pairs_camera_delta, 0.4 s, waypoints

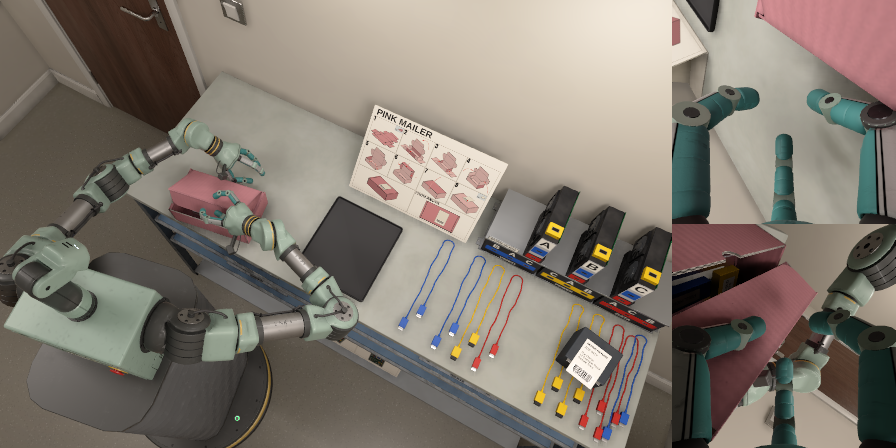R -356 -47 1479, -79 -32 53, -29 -56 -77, 46, tips 0 -27 145, 28 17 147, -28 17 146. L -259 -166 1637, 68 43 59, -64 75 19, 49, tips 0 31 146, 29 -16 147, -29 -17 146. Base. Camera 1492, 0 -41 -91

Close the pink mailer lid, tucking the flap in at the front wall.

R: position x=+6 y=+18 z=+32 rotation rx=-7.7 ry=+5.1 rz=-4.3 grip=+7 thumb thumb_x=+0 thumb_y=-11 thumb_z=+3 index index_x=+0 index_y=+0 index_z=+0 middle middle_x=+0 middle_y=+0 middle_z=+0 | L: position x=+0 y=+1 z=+0 rotation rx=-0.2 ry=-0.1 rz=-0.4 grip=+3 thumb thumb_x=+0 thumb_y=+4 thumb_z=+1 index index_x=+0 index_y=+0 index_z=+0 middle middle_x=+1 middle_y=+0 middle_z=+0 | base forward=+0 left=+1 turn_left=+0.0
